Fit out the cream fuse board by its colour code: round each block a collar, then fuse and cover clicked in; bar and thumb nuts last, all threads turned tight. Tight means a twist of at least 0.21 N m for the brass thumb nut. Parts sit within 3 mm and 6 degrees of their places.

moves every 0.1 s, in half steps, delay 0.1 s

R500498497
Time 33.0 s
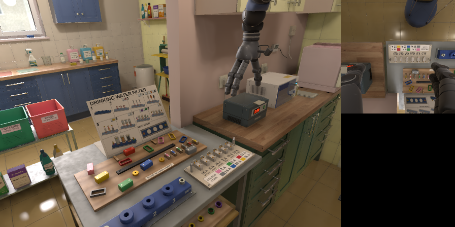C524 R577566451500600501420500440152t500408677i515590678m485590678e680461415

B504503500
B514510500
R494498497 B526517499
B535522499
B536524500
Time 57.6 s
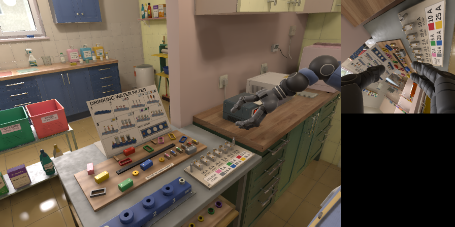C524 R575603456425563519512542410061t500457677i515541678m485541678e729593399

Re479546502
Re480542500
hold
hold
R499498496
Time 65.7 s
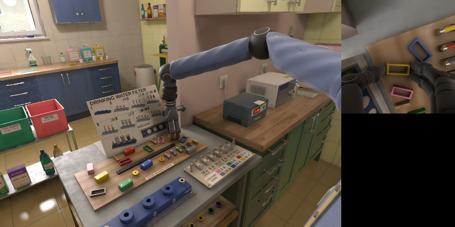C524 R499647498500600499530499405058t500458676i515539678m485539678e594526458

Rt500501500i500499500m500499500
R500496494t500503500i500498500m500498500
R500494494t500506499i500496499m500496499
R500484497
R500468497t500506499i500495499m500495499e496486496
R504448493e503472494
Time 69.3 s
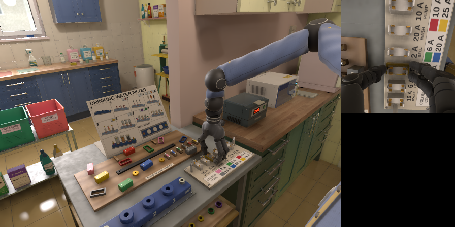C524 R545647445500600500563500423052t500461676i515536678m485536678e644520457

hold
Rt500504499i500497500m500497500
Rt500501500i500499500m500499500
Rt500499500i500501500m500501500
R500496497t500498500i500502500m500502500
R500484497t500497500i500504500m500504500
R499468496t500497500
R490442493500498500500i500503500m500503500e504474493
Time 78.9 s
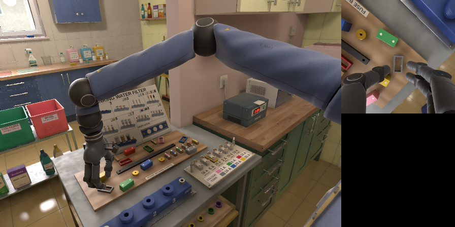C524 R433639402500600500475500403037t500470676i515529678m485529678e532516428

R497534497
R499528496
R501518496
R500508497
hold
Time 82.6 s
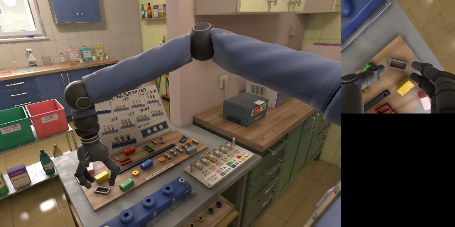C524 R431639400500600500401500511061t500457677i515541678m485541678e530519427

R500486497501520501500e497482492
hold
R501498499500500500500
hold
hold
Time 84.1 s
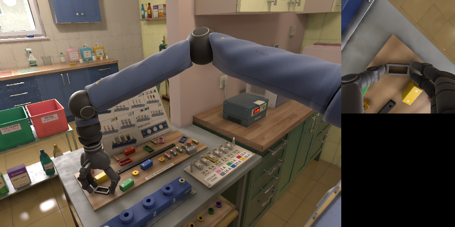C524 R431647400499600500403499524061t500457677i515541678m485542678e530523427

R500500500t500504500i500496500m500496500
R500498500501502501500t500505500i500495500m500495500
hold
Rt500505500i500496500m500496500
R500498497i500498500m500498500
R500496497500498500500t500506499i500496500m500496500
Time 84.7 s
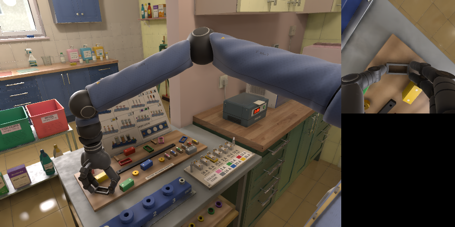C524 R431647400499600500403499525054t500460677i515537678m485537678e530523427

R500486497i500497499e497488494
R500470497t500506499i500495499m500495499
R503448497t500506499
R513434501500496500500i500495499
R537434511501478499500
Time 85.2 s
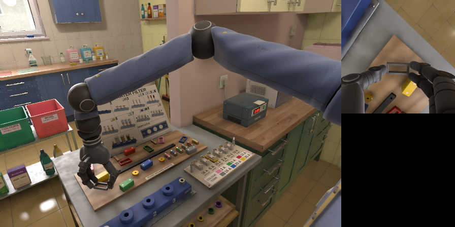C524 R431639400498600500403498524052t500462677i515536678m485536678e531518427

R565442521501458499500e556444523
R587466528499440499500e573448534
R598486531499428499500e579458537
R601498531499424499500e580466535
R601498531499424499500
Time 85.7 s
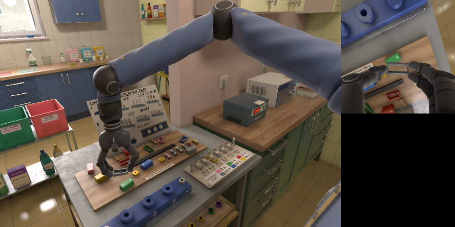C524 R452630407498600500403498474052t500462677i515536678m485536678e548504434

R601498531500422497500
R601496531500422497500e578466523
R600498529500424497500e578466520
R598498531500424497500e580470518
R600498532500424497500e581474517
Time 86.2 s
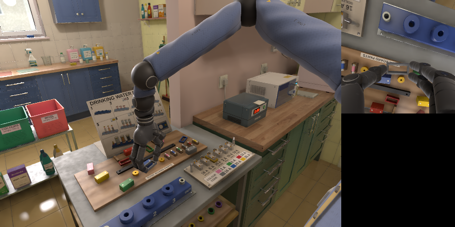C524 R480630416499600500445499416052t500462677i515536678m485536678e571494441

R601496531499424499500e585472513
R601496531500422500500
R601496531501422499500
R601498531501422499500
R598498531500424497500
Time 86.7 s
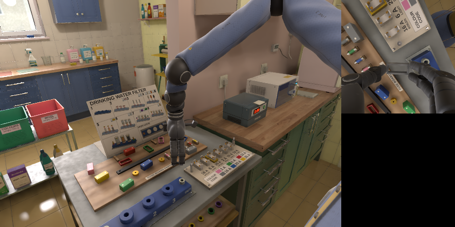C524 R507630425499600500515500401052t500462677i515536678m485536678e595486445

R594506526500430497500e595526522
R581516522500438500500e601568539
R554530516500460500500e572586541
R524534507501480499500e530574532
R504524499e503546517
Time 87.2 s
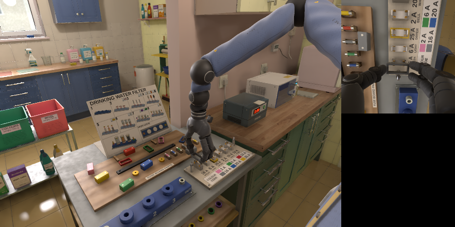C524 R528635431499600499562500422052t500462677i515536678m485536678e620496452

R499506496501498499500e500518506
hold
hold
hold
R499498499
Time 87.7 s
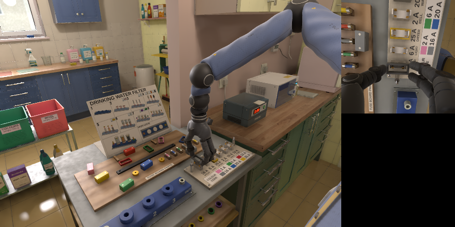C524 R528637431500600500564500423052t500462677i515536678m485536678e621501454

hold
R497498497
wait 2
R500496497
hold
R500504497
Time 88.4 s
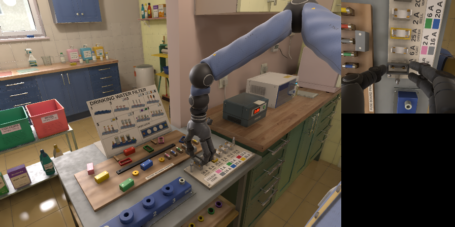C524 R528637431500600500564500423052t500462677i515536678m485536678e621501454

R500516494500502500500
R500524494
R501522496500502500500
R501520496
R500518497
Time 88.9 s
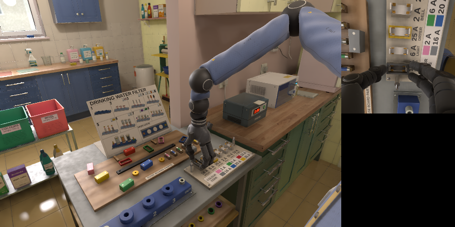C524 R528642431500600500563500422052t500462677i515536678m485536678e619504455

R500516497
R500516497e500526508
R500512497e503528508
Re504516504
R500500497
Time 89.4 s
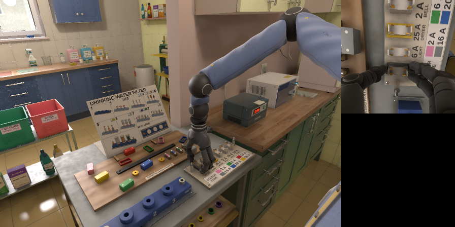C524 R528647431500600500563500422052t500462677i515536678m485536678e619509456

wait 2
Rt500503500i500498500m500498500
Rt500499500i500500501m500500501
Rt500498500i500502500m500502500
R500496497t500497500i500503500m500503500
R500486497t500497500i500504500m500504500
R499470499t500497500
R494448503t500498500i500503500m500503500
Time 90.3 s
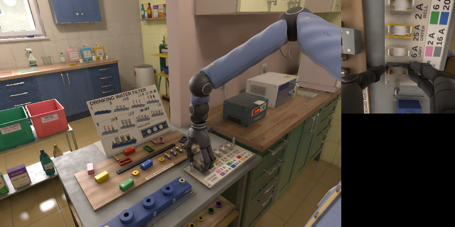C524 R528645431500600500563500422059t500458677i515539678m485539678e619509456

R486432512501502499500
R468438536501510499500
R449456565500518500500e476484493
R439478580500524500500e460498498
R435492585500526500500e453510502
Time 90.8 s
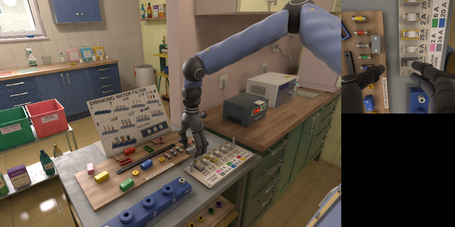C524 R520632442500600500555500417062t500457677i515541678m485542678e619502454

R432498585500526500500e446516504
R435498585503526500500e442516503
R434498583504526501500e441518501
R434498583504524501500e436522500
R434496586503524500500e432526499
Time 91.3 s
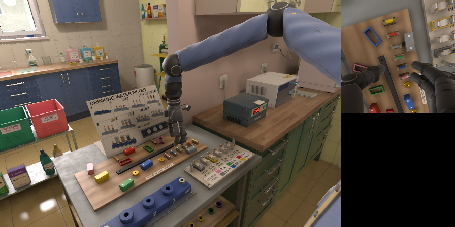C524 R502632465500600499533499406062t500457677i515542678m485542678e604504454

R435498585503526500500e429526496
R436504580501524501500e428528494
R442508572504522501500
R460520550504516501500
R481530526504510501500
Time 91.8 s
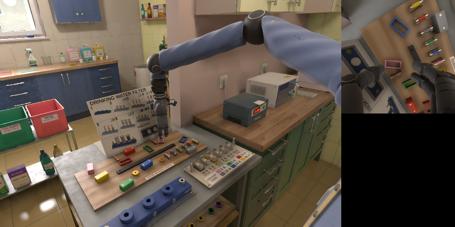C524 R486633487501600499512499401062t500457677i515542678m485542678e584510452

R495522509
hold
hold
R500498497500500500500
hold
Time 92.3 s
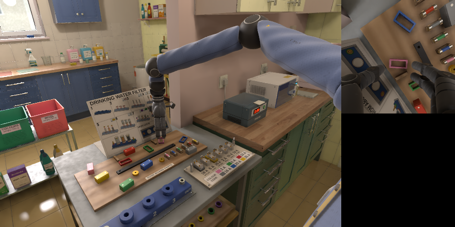C524 R484637490500600500509500400062t500457677i515542678m485542678e581514453

R500508497
R500524497
R501534496497500500500
R500536497
R500532497
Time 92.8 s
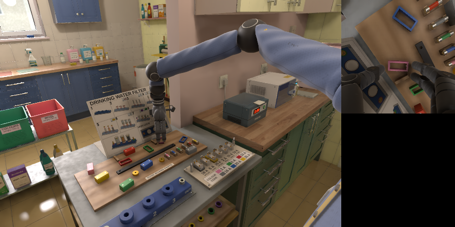C524 R484643490500600498509498400062t500457677i515542678m485542678e580518453

R499524496
R499510496
hold
R500502497
hold
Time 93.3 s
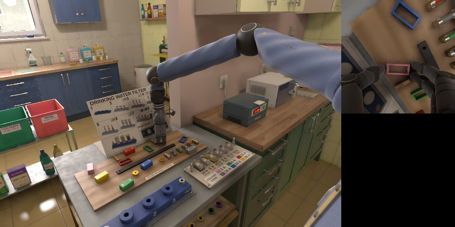C524 R484647490500600499509499400062t500457677i515542678m485542678e580521454

hold
R501500496t500505500i500495500m500495500
R503498497
Ri500495500m500495500
R501498496t500505500i500496500m500496500
Rt500503500i500498500m500498500
R500496494t500506499i500496499m500496499
R501486496t500507499
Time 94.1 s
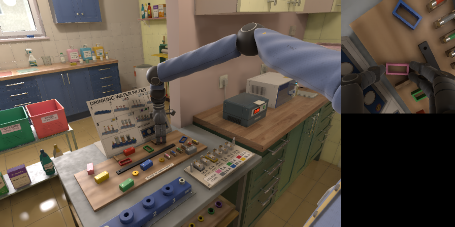C524 R484647490500600499509499400055t500459677i515536678m485537678e580521454

R501472496i500495499m500495499
R504450496t500506499e498474493
R511436491500498500500
R536436477500492500500
R563448463500486500500
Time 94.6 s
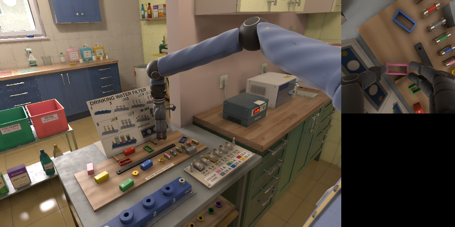C524 R486638489500600499510499400052t500461677i515535678m485536678e583515453

R581470456500480500500
R590488450499478499500
R592496450499478499500e584482505
R591498449499478499500
R592498447499476499500
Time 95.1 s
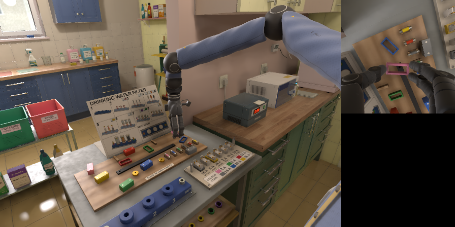C524 R507631478500600500527500404052t500461677i515535678m485536678e606506455

R591498449499476499500
R592498450499476499500e585494496
R591496449499476499500
R591496449499478499500
R591498449499478499500
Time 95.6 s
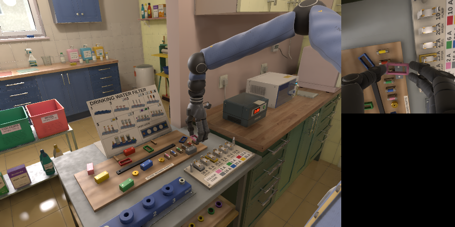C524 R532632465500600500548500412052t500461677i515535678m485536678e631503454

R587504453499478499500e580506489
R577510457499480499500e569508489
R552520469499486499500e550534500
R525528483e531554511
R508522494501498499500e513540510
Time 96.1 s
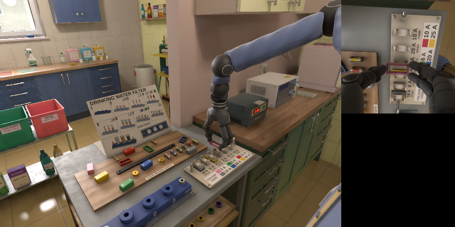C524 R552634453499600500563500423052t500461677i515535678m485536678e652507451

hold
R499496496
hold
hold
hold
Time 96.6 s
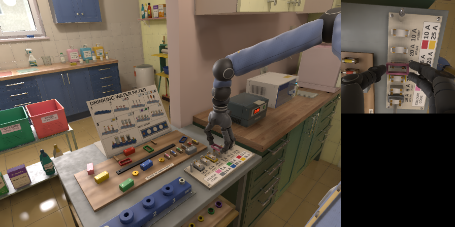C524 R554637453500600500564500423052t500461677i515535678m485536678e653511453

R500510497500502500500
R501522496500504500500
R501524496
R501520496
R500518497
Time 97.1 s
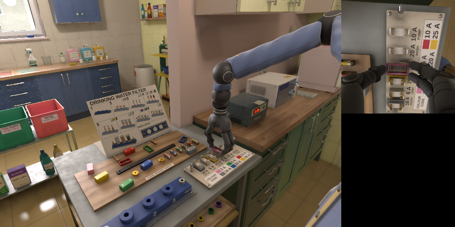C524 R554641453500600500563500422052t500461677i515535678m485536678e653513453

R500518497
R500516497
R500514497
R500508497
hold
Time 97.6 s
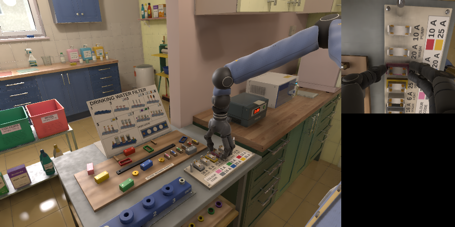C524 R554647453500600500563500422052t500461677i515535678m485536678e652517454

hold
Rt500505499i500497500m500497500
R500500497500502500500t500502500i500499500m500499500
Rt500499500i500501500m500501500
R500498497500500500500t500498500i500502500m500502500
R500488497t500496500i500504500m500504500
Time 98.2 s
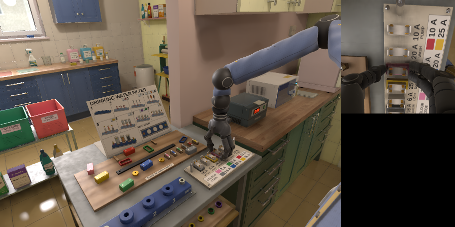C524 R554647452500600500562500422053t500460677i515536678m485536678e652517455

R499472499i500504500m500504500e506486494
R497452500t500498500i500504500e508476491
R490438504500504500500i500503500m500502500e505472491
R469438526500520500500m500502500
R447448546501538499500
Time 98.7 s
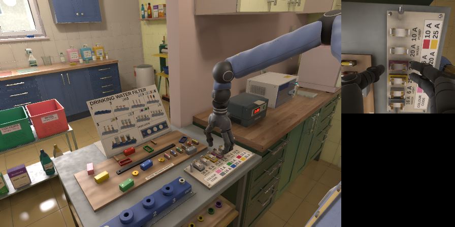C524 R553638453500600500561500421061t500457677i515540678m485540678e653512453

R433470558501550499500
R426490565500558500500e430500513
R426498568500560500500
R426498565503562500500
R426496565503562500500
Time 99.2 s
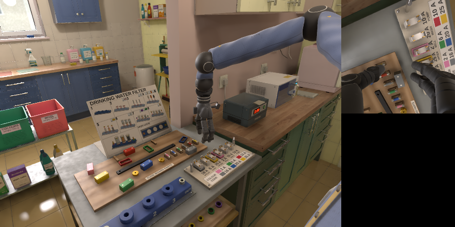C524 R536632470500600499519499402062t500457677i515541678m485541678e636509455

R428498564503560500500e424518510
R432502562503558500500e425520509
R437510556503552500500e431528508
R457520536501536501500e453532508
R479528516503518503500e475528506
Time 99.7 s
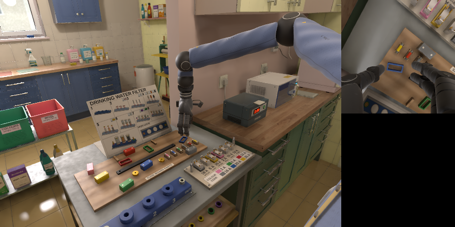C524 R517633487501600499465499406062t500457677i515541678m485542678e616514458

R496520504504506501500
R499504499
hold
hold
hold
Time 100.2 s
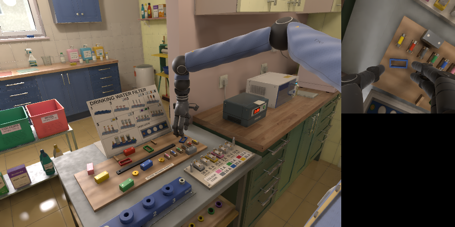C524 R515637490500600500457500410062t500457677i515541678m485542678e613517458

hold
R503496497
hold
R501496496
hold
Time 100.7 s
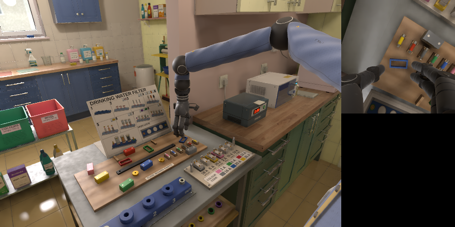C524 R515637490500600500457500410062t500457677i515541678m485542678e613517458

hold
hold
R500514497499500501500
R500532497497502500500
R500538497
R499536496
